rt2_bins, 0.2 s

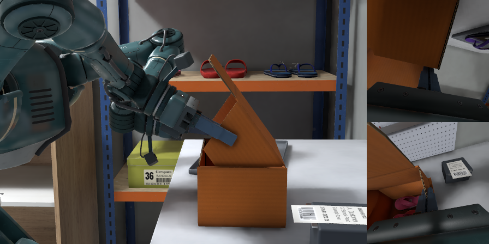R 490 -144 162, 87 -1 -49, -2 -100 -1, 2. L 469 70 132, 99 0 -16, -1 100 -1, 2. Base. Camera 477 -1039 346, -7 98 -17, 100 7 -1

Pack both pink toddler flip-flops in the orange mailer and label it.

0 127 128 129 128 128 129 158 128 130 128 132 127 124 255 128 128 128
